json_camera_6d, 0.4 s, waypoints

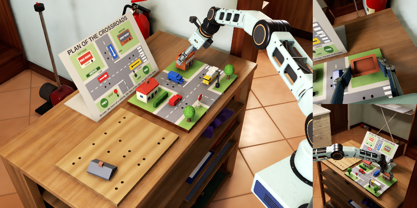R 132 -217 1624, -39 46 80, 58 -54 60, 79. Camera 985, -2 -75 -66
{"arm": {"position": [0.132, -0.217, 1.624], "rotation": [-0.710, -0.702, 0.055, 0.585, -0.544, 0.602], "gripper": 0.079}}

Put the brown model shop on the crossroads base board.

{"arm": {"position": [0.133, -0.208, 1.631], "rotation": [-0.709, -0.703, 0.055, 0.585, -0.544, 0.602], "gripper": 0.070}}
